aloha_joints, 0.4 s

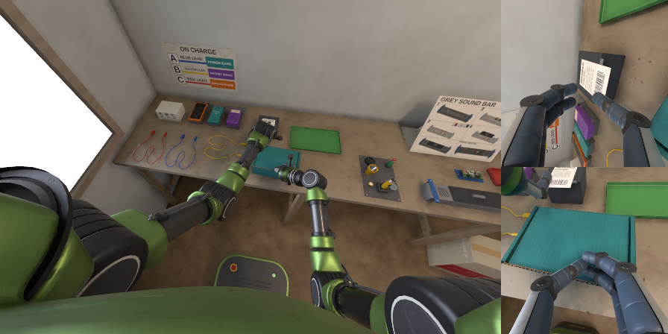R joints -8 -2 99 49 -64 60, 590 -67 95, 70 15 -70, 20 -98 0, 0, tips 0 -4 144, 12 5 146, -12 3 146. L joints -18 30 63 -7 -71 19, 783 42 132, 89 0 -46, -46 0 -89, 22, tips 0 20 145, 12 -19 147, -12 -19 147. Torso joints 684. Base. Camera 101 11 874, 51 9 -86, 17 -99 0
[-0.321, 0.525, 1.095, -0.126, -1.247, 0.336, 0.18, 0.000, 0.020, 0.145, 0.012, -0.019, 0.147, -0.012, -0.019, 0.147, -0.141, -0.031, 1.720, 0.851, -1.119, 1.048, 0.00, 0.000, -0.004, 0.144, 0.012, 0.005, 0.146, -0.012, 0.003, 0.146, 0.684, 0.000, 0.000, 0.000]

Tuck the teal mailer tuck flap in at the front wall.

[-0.321, 0.525, 1.095, -0.125, -1.247, 0.336, 0.18, 0.000, 0.020, 0.145, 0.012, -0.019, 0.147, -0.012, -0.019, 0.147, -0.141, -0.069, 1.750, 0.854, -1.116, 1.043, 0.00, 0.000, -0.004, 0.143, 0.012, 0.005, 0.146, -0.012, 0.003, 0.146, 0.683, 0.000, 0.000, 0.000]
